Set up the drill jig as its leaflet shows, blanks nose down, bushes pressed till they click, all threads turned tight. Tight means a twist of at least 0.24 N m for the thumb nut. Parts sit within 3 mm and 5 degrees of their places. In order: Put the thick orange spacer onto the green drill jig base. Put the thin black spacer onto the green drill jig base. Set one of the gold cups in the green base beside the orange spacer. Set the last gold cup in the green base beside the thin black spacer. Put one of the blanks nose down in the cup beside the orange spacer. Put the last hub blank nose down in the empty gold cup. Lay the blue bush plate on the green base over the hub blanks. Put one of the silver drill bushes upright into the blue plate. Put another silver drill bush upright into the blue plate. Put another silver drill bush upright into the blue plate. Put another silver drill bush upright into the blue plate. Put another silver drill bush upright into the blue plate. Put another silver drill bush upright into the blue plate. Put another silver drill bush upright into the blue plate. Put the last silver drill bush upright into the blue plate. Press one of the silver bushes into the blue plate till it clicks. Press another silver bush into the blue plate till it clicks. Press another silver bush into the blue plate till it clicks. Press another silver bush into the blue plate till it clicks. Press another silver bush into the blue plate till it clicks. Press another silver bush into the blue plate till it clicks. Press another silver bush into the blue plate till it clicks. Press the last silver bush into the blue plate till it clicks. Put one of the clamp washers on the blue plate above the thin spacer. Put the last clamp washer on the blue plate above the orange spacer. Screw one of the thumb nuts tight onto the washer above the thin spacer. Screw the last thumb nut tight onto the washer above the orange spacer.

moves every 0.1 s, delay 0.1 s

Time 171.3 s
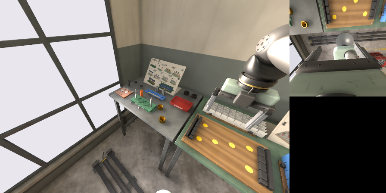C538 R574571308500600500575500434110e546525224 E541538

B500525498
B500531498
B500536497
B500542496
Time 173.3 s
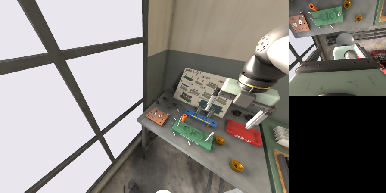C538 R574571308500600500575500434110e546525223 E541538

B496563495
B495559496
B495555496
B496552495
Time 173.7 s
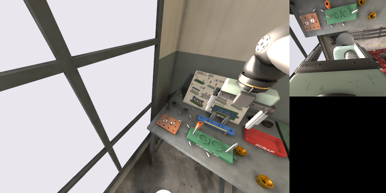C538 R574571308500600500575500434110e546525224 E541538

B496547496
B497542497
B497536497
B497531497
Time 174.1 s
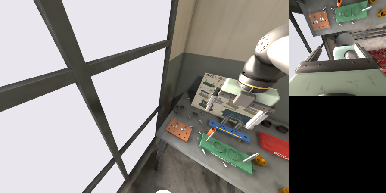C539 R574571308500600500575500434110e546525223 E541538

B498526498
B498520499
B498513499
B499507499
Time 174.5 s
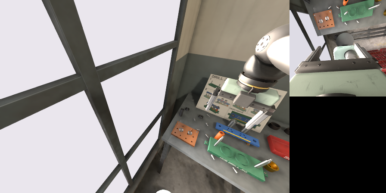C538 R574571308500600500575500434110e546525223 E541538

hold
hold
hold
hold
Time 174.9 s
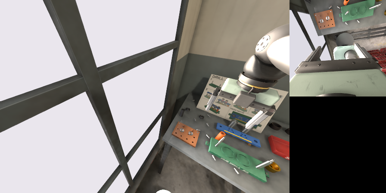C538 R574571308500600500575500434110e546525223 E541538

E499500
E486502
E460505
E426509
E395513
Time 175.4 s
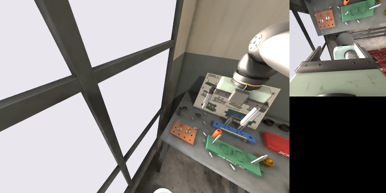C539 R566571315500600500581500442110e546525228 E536539

E371516
E359517
E360517
E373516
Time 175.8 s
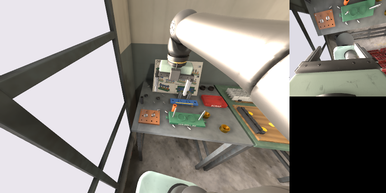C543 R512570337500600500600500493110e541524252 E504543

E399513
E433508
hold
hold
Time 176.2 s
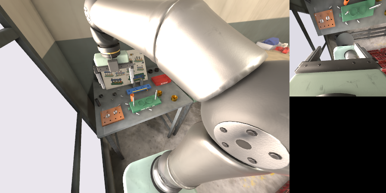C546 R467569332500600500594500535110e528523267 E480546

hold
hold
hold
hold
R501500502
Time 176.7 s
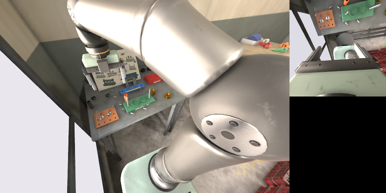C546 R464569331500600500593500538110e527523267 E478546

R505501512502500501500
R510502523504499502500
R513505531508498504500
R515507536512498506500
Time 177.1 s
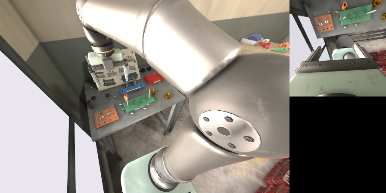C546 R468570340497600507592501539110e528523267 E478546

R516508537515497507500
R516508537516497507500
R515508537516497507500
R515508537516497507500
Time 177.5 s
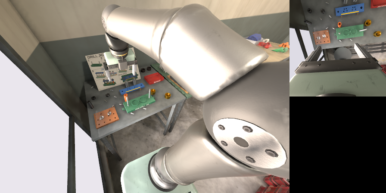C546 R475573357485595528590501543110e531523264 E478546

R516509537515497507500
R516509535513498506500
R513509529509499504500
R509508521505500502500
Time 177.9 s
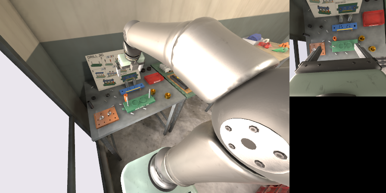C546 R482578372476586544589501547110e532523263 E478546

R504504511
R501501504501500500500
hold
hold
hold
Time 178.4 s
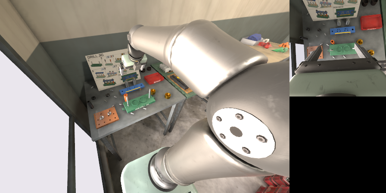C546 R482578374476586546589500546110e532523264 E478546

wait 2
R510503504498501499500
R521507508495503499500
R526511510491506498500
R527513510488508496500
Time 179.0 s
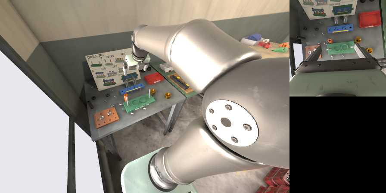C546 R489581377480589540591502542110e530523268 E478546

R528514511487509495500
R528514511487509495500
R528514510488510495500
R527514510489509495500
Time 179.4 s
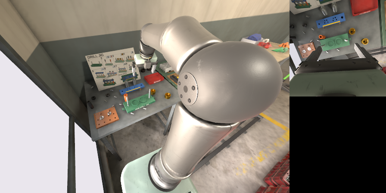C546 R502587382491597524596502528110e524523279 E478546

R523513509492506496500
R517512507496503498500
R509507503
hold
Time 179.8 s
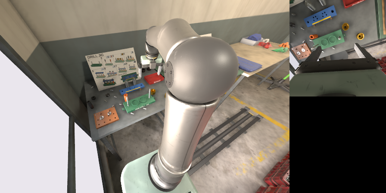C546 R509592385496598517597501522110e522524286 E478546

hold
hold
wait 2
R488508500499500499500
R476517499
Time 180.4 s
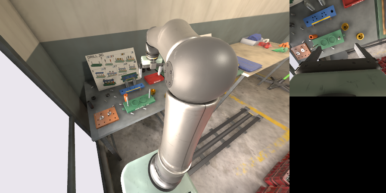C546 R507593385496599516597500523110e521524286 E478546

R466526499497500499500
R462531497496500499460
R459535498495500499460
R459534497495500499460
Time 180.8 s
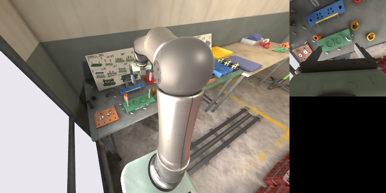C546 R491606384498599511597499523077e516526293 E478546

R459534498495500499477
R459534498494500499500
R461534498495500499500
R462533498496500499500
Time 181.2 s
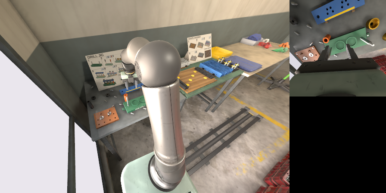C546 R473622383500600502597499522054e506531303 E478546

R470527498
R480520499499500500500
R491510499
R497504500
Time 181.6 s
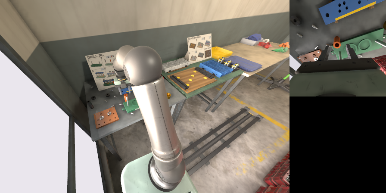C546 R464631382501600500597499522054e500535308 E478546

R500500500500500501500
hold
hold
hold
hold
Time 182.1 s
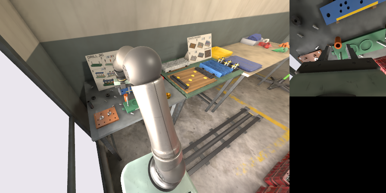C546 R464631382500600500597500522054e500535308 E478546

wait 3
R501510500
R501520500
R501523500
R500519499
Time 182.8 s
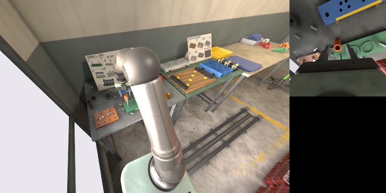C546 R464638382500600500597500522054e498536310 E478546

R500511499
hold
hold
R500500501500500500460
hold
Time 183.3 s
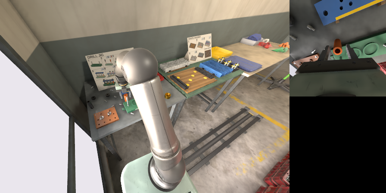C546 R464640382500600500597500522054e498537311 E478546

R500500500
hold
hold
hold
R500487500
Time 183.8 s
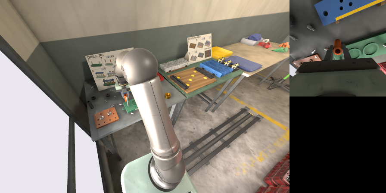C546 R464640382500600500597500522027e498537311 E478546

R502474500
R514468501
R527468503500499500500
R536469504500498500500
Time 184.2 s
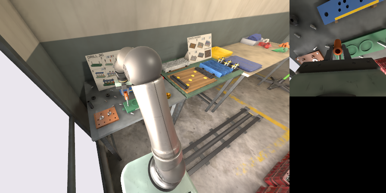C546 R468630383500600500597500523027e503533307 E478546

R539472504500498500500
R541474505500498500500
R542473505500497500500
R542473505500497500500
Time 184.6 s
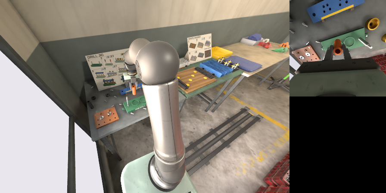C546 R486618385500600500597500526027e511530302 E478546

R542474504500497500500
R542476504
R540480504500498499500
R528494503
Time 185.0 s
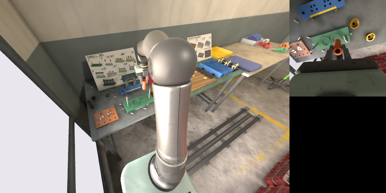C546 R504607387500600500596500530027e517528299 E478546

R516506502
R507507501
hold
R500500500
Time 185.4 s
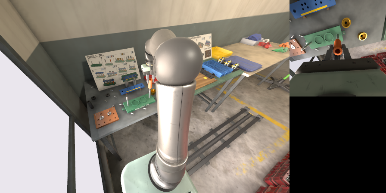C546 R511608387501600500595499531027e518528299 E478546

hold
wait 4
R499503501
R499507501
R499509500
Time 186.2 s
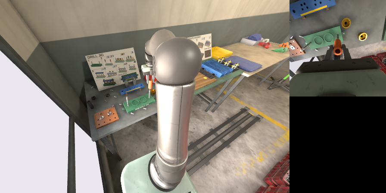C546 R511610388501600500595499531027e518528300 E478546

R500509500
R500509500
R500507500
R500506500
